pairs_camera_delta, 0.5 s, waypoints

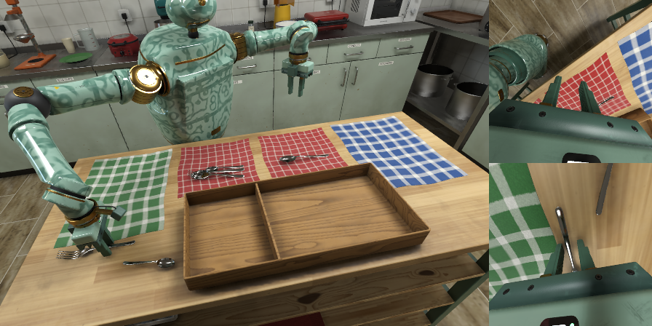R -371 225 695, 7 77 63, 22 61 -76, 27. L 204 -285 1032, 5 77 63, 77 37 -52, 34. Base. Camera 606, -6 -77 -63

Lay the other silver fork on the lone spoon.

R: position x=-1 y=+0 z=+0 grip=-27 | L: position x=+0 y=+0 z=+0 rotation rx=+0.1 ry=+0.0 rz=-0.1 | base forward=+0 left=+0 turn_left=+0.0
